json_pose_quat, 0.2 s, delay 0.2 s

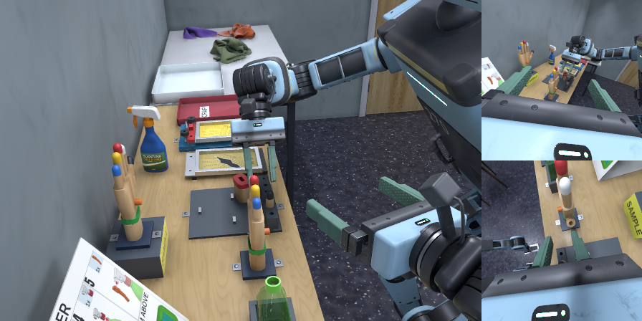R 501 2 147, -1 64 -77, 100 0 -1, 36. L 414 308 305, 40 -91 -8, -91 -40 -6, 110. Base. Camera 574 744 636, -4 -86 -51, -100 7 -5
{"right": {"position": [0.501, 0.002, 0.147], "rotation": [0.242, -0.665, -0.665, -0.238], "gripper": 0.036}, "left": {"position": [0.414, 0.308, 0.305], "rotation": [0.351, 0.603, -0.420, 0.580], "gripper": 0.110}, "base": [0.000, 0.000, 0.000]}

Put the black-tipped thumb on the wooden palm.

{"right": {"position": [0.481, -0.045, 0.100], "rotation": [0.203, -0.677, -0.678, -0.202]}}
